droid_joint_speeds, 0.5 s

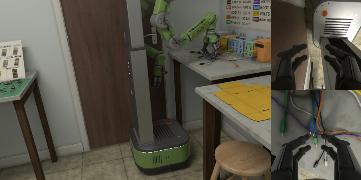R joints -8 -19 36 101 105 165 164, 394 -151 885, 0 0 -100, 63 -78 0, 30, tips 18 -23 147, 18 23 147, -18 23 147, -18 -23 146. L joints -9 -42 3 92 159 81 -105, 56 192 600, -25 0 -97, 0 -100 0, 50, tips 18 33 146, 18 -33 146, -18 -33 146, -18 33 146. Torso joints 745. Base. Camera -407 -1714 1305, 14 93 -35, 98 -19 -10

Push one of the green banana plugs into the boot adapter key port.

[0.04, 0.01, -0.21, 0.15, 0.17, -0.19, -0.05, 0.91, 0.000, 0.021, -0.005, 0.000, -0.027, -0.007, 0.000, -0.025, -0.007, 0.000, 0.024, -0.007, 0.00, 0.00, 0.00, 0.00, 0.00, 0.00, 0.00, 0.60, 0.000, 0.000, 0.000, 0.000, 0.000, 0.000, 0.000, 0.000, 0.000, 0.000, 0.000, 0.000, 0.000, 0.000, 0.000, 0.000]
